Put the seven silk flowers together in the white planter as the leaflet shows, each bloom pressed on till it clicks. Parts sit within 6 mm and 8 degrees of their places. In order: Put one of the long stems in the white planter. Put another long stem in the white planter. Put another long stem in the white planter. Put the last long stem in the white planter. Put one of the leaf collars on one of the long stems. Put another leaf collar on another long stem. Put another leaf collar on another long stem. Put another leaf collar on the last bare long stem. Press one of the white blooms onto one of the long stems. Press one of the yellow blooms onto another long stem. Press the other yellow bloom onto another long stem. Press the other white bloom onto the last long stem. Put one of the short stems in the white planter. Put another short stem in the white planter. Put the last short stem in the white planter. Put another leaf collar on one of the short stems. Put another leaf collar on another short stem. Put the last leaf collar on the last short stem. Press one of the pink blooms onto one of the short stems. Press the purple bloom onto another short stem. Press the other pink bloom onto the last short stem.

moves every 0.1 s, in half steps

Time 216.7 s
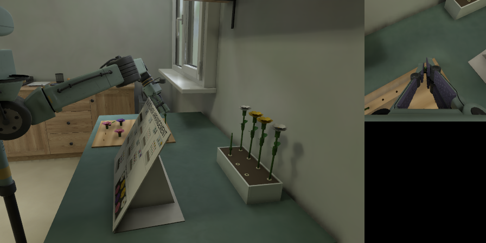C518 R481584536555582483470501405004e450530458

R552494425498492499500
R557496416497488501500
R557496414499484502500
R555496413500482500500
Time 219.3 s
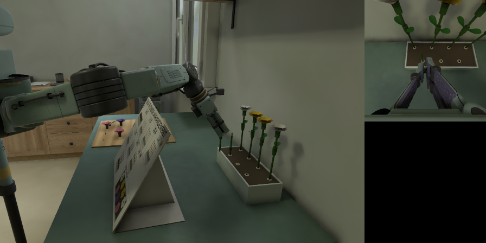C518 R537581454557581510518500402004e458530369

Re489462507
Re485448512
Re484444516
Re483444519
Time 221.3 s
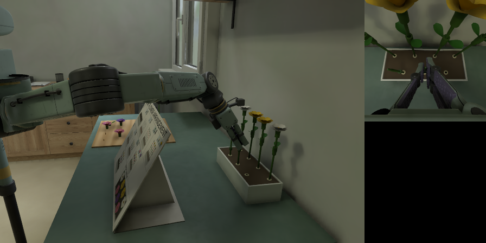C518 R552587440557582509518498402004e457530367

R500526500
R499528502
R499528502
R500524500
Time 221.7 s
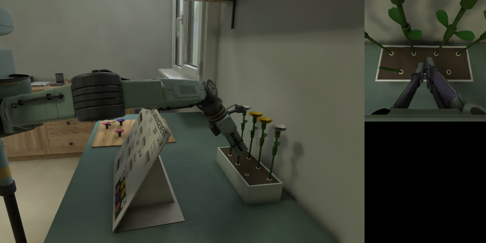C518 R552593440557582509518498402004e458533367

hold
hold
R500502500499500502524
hold
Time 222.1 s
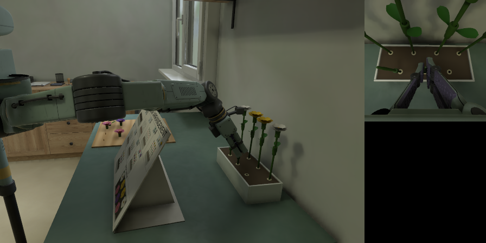C518 R552594440556582509518498402007e458534367

hold
hold
R500500500
hold
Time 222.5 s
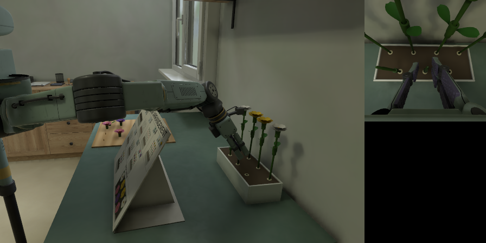C518 R552594440556582509518498402030e458534367

R498498499
R490492499
R482484496
R472474495
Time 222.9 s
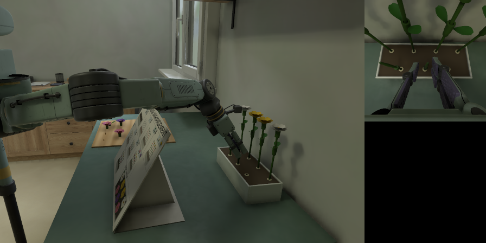C518 R549592440556582509518498402030e457532366

R463468496
R456466498500500500500
R452464504
R453478526e496500494
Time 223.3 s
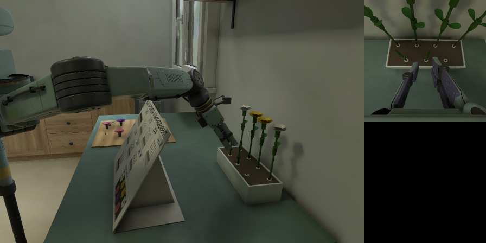C518 R541585439557582509518498402030e453526361

R458492553500496500500e513518511
R457502580500494500500
R452504596500490500500
R449504599499488502500
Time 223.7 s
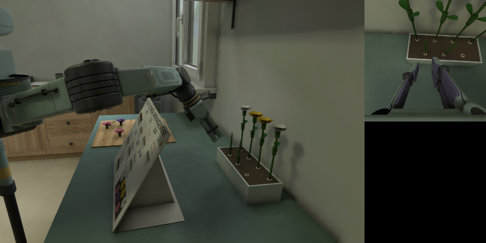C518 R531584455556582512522498403030e456528367

R449504599499486502500
R448504601500482500500
R446504600502480501500
R447504598502480501500
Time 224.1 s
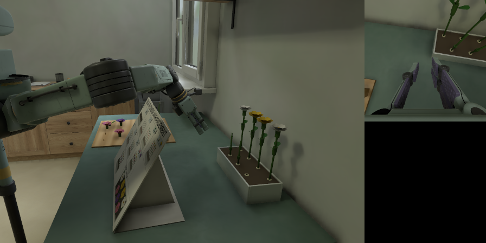C518 R518585479554582519536499407030e461528378

R448504601502478501500
R448504601500476500500
R449504599500476500500
R449504599502474501500
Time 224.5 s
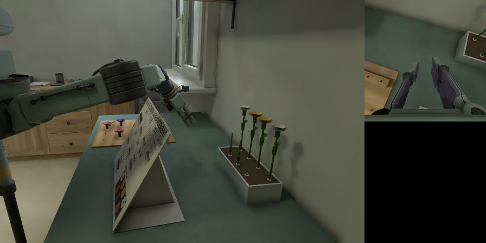C518 R506586500549582528552499414030e465529391

R449504597502474501500
R448504596502476501500
R447504598502476501500
R449504597502476501500
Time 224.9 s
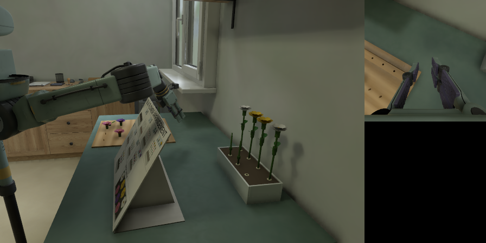C518 R494587522543582538567500426030e467531406

R447502598501476498500
R447502598501480498500
R446504600502480501500
R449504597502482501500
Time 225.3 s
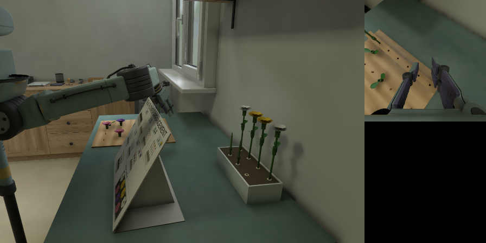C518 R482588543536582544578500437030e466534424

R449504597502484501500
R447502598500488500500
R448502596500490500500
R448502596
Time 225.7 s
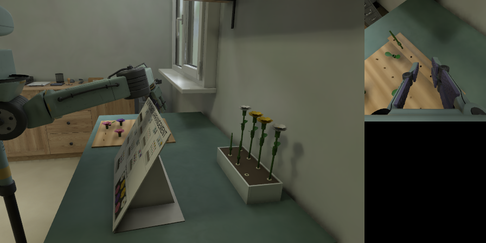C518 R471589564532583547583500444030e461537443

R450504595503496499500
R455504588
R461502575
R474500550
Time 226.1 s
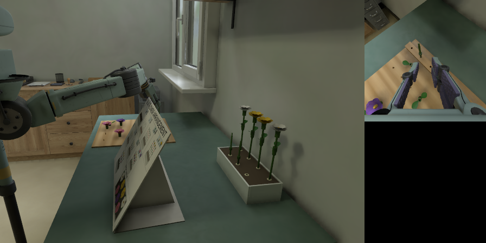C518 R461589582531582547584500445030e450540461

R486500529
R495500515
hold
hold
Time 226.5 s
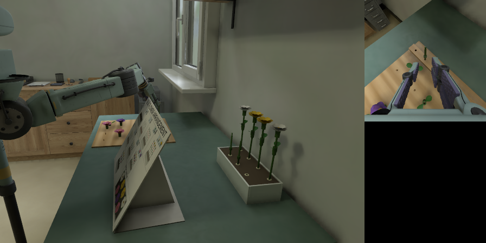C518 R460590585531582548584500445030e447541465

hold
hold
R504504508
R508510513
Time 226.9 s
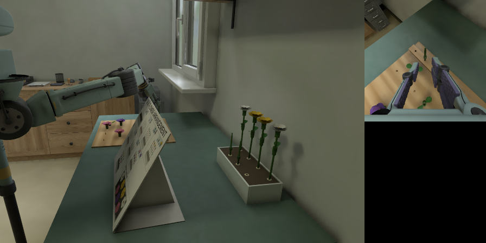C518 R460590586531582548584500445030e447541466

R514520522
R517526529
R517526529
R515522524
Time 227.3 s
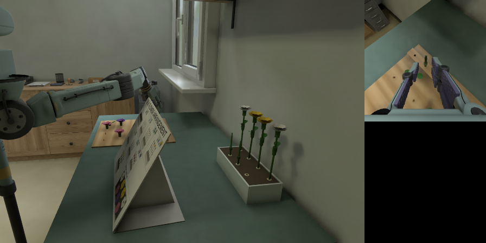C518 R463595591531582548584500445030e442545471

R514518520
R514518520
R511516517
R509512511
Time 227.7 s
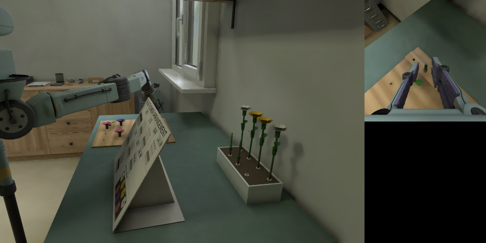C518 R466599595531582548584500445030e438549476

R504506506
hold
hold
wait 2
R500500500500500500470
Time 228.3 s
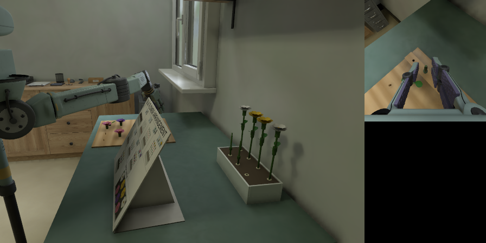C518 R467599596532582548584500445030e437549477

hold
hold
hold
hold
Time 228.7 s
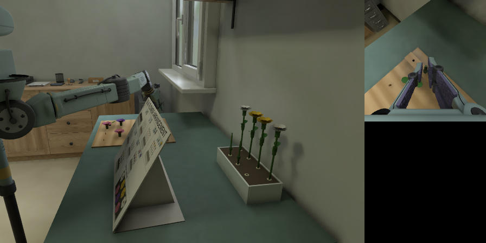C518 R467599596532582548584500445008e437549477

hold
R499500502
hold
hold
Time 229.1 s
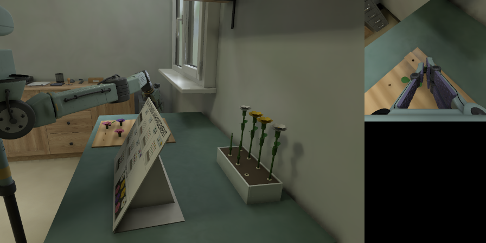C518 R467600596532582548584500445005e437549477

hold
hold
hold
R499488502
R499476502
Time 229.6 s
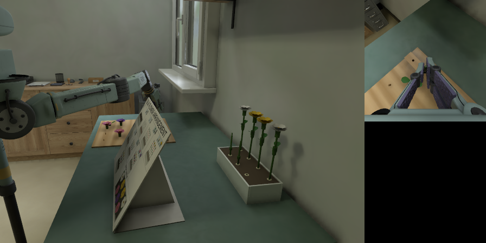C518 R467599596532582547584499445004e437549477

R499462502
R499458502
R499462502
R500470500
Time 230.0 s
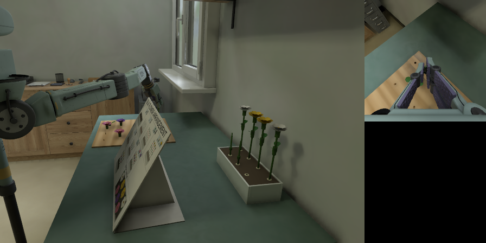C518 R466591596531582548584500445004e436545477

R503486499
R503496499
hold
hold
hold
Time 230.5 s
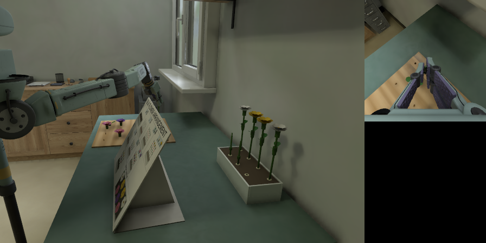C518 R467589596531582548584500445004e435544477

Re497486501
Re493470502
Re489462500
R498498499e489468502
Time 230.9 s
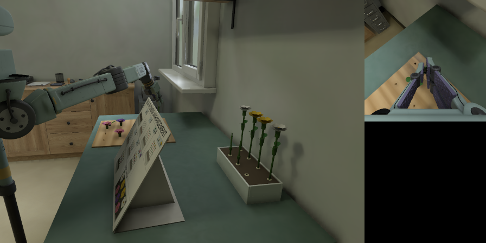C518 R467589596532582548584500445004e434539477

Re487470500
Re487474502
Re483474505
Re481474506
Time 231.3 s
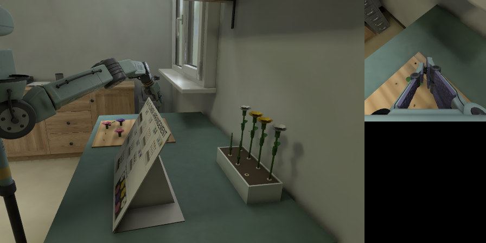C518 R467589596532582548584500445004e431533478

Re480476508
Re478478507
Re478480507
R502498501
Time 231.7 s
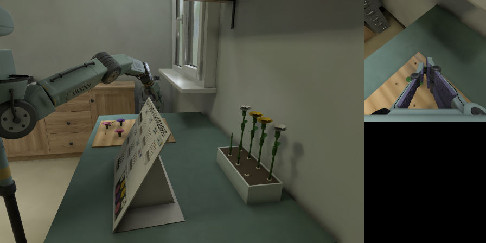C518 R467589596532582548584500445004e427528479

Re490494505
hold
hold
hold
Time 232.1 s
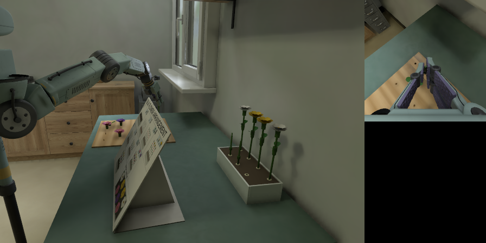C518 R467588596532582548584500445004e425528480

hold
R504498489
R509496474e527476471
R521490450500502500500e547464451
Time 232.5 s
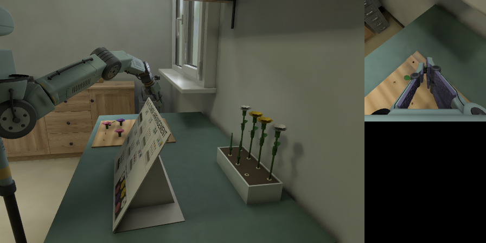C518 R468588592532582548583500445004e428525477

R531488430e558454431
R534484414e563454416
R538482403499502502500e565460404
R541482400499504502500e562472401
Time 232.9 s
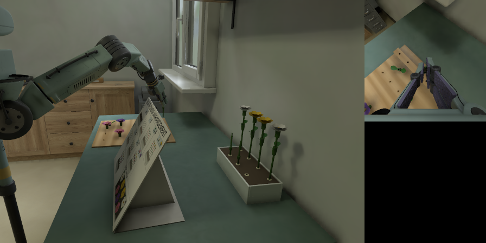C518 R475585576533582548583500444004e441515459

R542484396499504502500e561482398
R542488398499506502500e556494399
R542490396500506500500e553504396
R542494398500506500500e551518397
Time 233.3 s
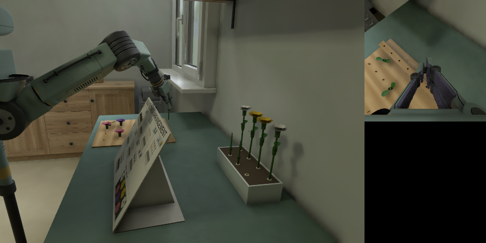C518 R485581551535581547580500440004e453512437

R545496395500508500500e548530394
R545498395500508500500e542540396
R543500394498508499500e538552397
R545500395500508500500e534562397
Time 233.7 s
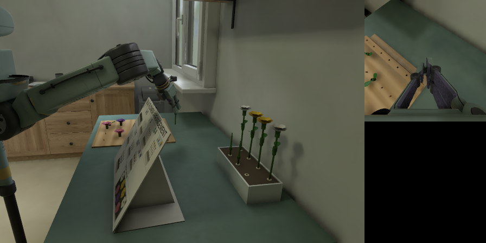C518 R494580529538581545577500436004e463520414

R544502397500508500500e521554402
R545502395500510500500
R542502396500510500500
R542502396500508500500
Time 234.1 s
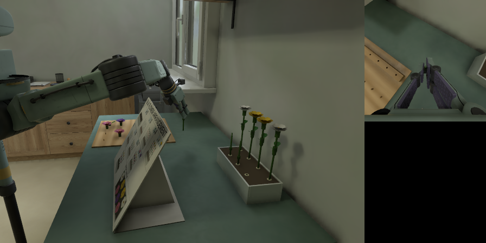C518 R504580506542580543572500431004e464526393

R542502398499508502500
R544502397499508502500
R542502396500506500500
R542500396500506500500
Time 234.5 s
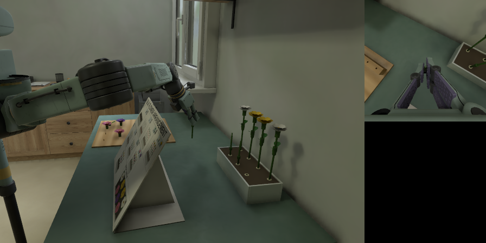C518 R514580484543580542569501427004e460528374

R542500398500506500500
R542502398500506500500
R542500398501506498500
R542500398
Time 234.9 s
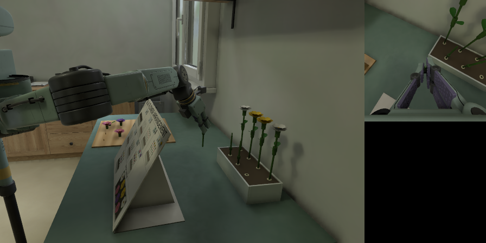C518 R523580461546579540566500424004e453531359

R540502397498502499500
R542502396498502499500
R541500400500502500500
R537500407
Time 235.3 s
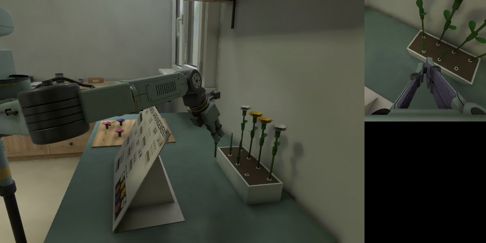C518 R532580439546579539565500424004e445535348

R531500422
R523500447
R514500467
R506500483
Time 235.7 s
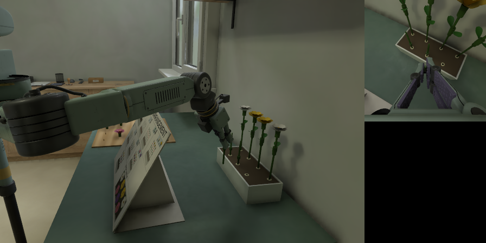C518 R537581429546579539565500424004e442539343

R502500494
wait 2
R500500500
hold
Re494468504
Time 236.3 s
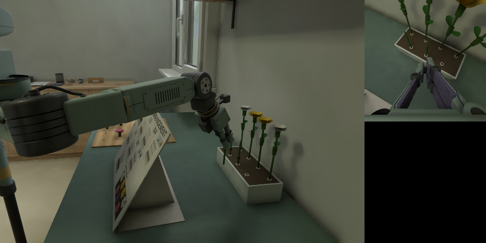C518 R537581429546579539565500424004e442539343

Re490436511
Re488430515
Re489432519
Re490434524
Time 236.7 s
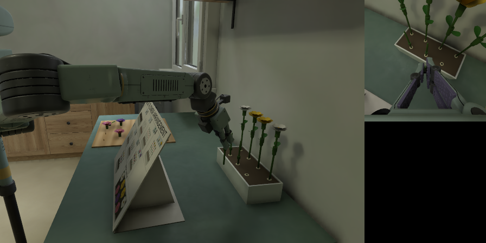C518 R537581429546579539565500424004e439525346

Re489438526
Re491450525
hold
hold
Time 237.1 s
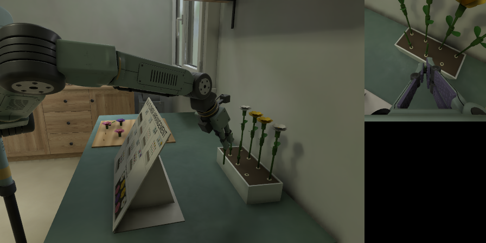C518 R537581429546579539565500424004e438515350

R512502496
R525502490e517524500
R546506484497500501500e530552498
R563508477e540568501
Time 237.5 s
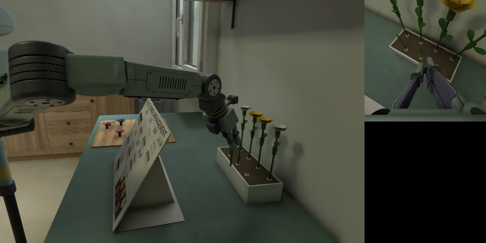C518 R544581426546580539565500424004e441521350

R564510475498502499500e538554511
R554508479496502499500e530534517
R537508485e519522513
R520512492e510510508
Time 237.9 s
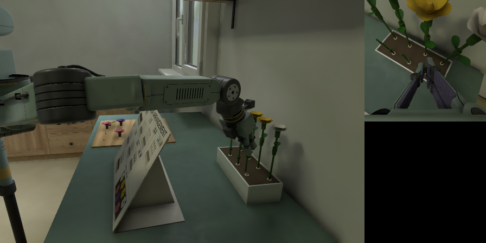C518 R554584422546581537564498423004e448530353

R508516496
R503516499
R500518500
R500522500
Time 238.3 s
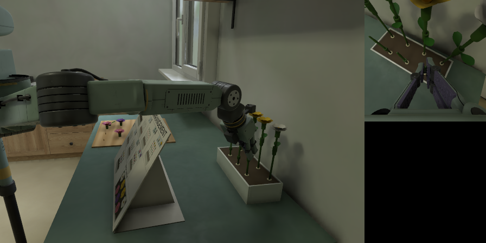C518 R555587422546581537564498423004e449531353

R500526500
R500528500
R500528500
R500522500
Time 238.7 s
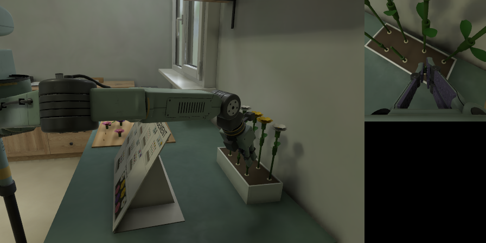C518 R555593422546581537564498423004e449534353

R500512500
hold
hold
R500502500500500500524
hold
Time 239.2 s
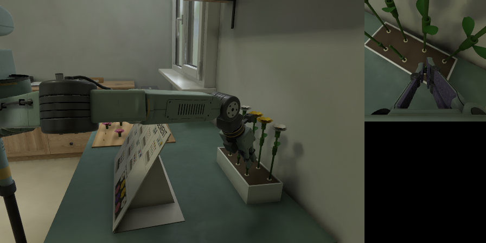C518 R555594422546580537564498423005e449535353

hold
R500502500
hold
hold
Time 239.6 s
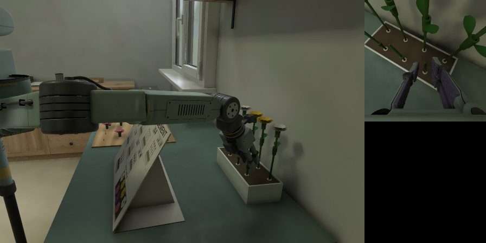C518 R555594422546581537564498423030e449535353

R497494497
R491488490
R480478485
R473472480
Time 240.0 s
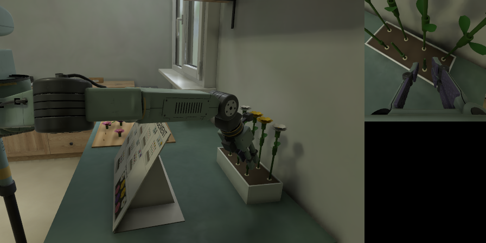C518 R553592420547580537564498423030e447533350

R468464476
R464460477
R466456495
R470458526
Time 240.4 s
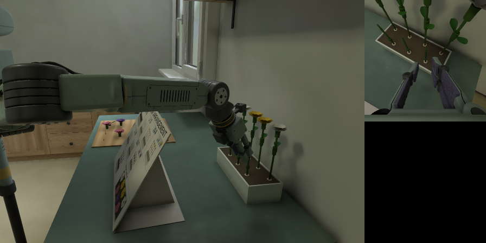C518 R545583416547580537564498423030e440527345

R469466559e501484509
R462478584499504502500e514500513
R456488597499506502500e521502520
R453496598499506502500e525504526
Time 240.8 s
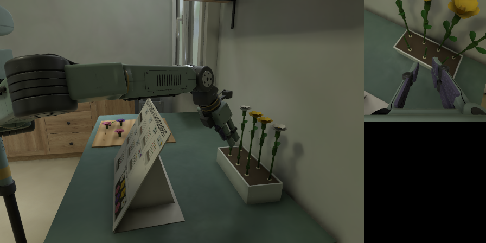C518 R537578432547581535562498422030e442525348

R452498602499508502500e534514531
R453500598499508502500e536508538
R453500600499510502500e536494549
R450500601499510502500e542502557
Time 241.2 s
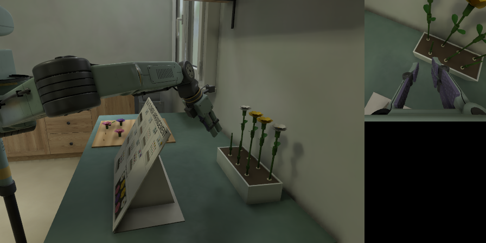C518 R526578454548582532557498418030e450526357

R451500599499510502500e540500562
R454502596499512504500e542506569
R453500598499514504500e543510576
R452500602501514504500e539500588
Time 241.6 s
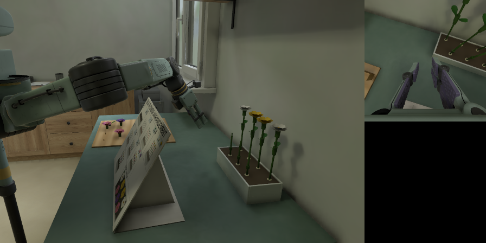C518 R516578475549583526549499413030e459527372

R451500599499512502500e529486593
R451498599499512502500e523488597
R447500598499514502500e527512600
R441504592499514504500e523520599
